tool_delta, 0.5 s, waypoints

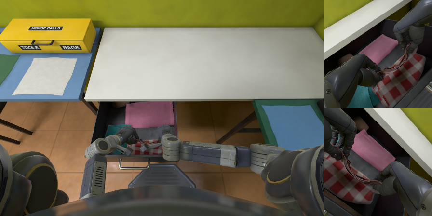R 1 744 213, -2 100 -7, -14 7 99, 0, tips 16 37 125, 21 53 126, 5 53 126, -13 48 122, -28 49 109. L -136 745 209, 26 96 -6, -28 1 -96, 0, tips 17 -39 125, 22 -54 127, 3 -54 126, -11 -47 119, -27 -49 110. Base. Head 0 62. Camera 1445, 0 88 47, 100 0 0

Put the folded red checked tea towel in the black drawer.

R493546532510500500499t504538480i497476489m500488494r500500500l500500500 L478458531489500499500t502465481i496524489m501510495r500500500 B500500500 E500500
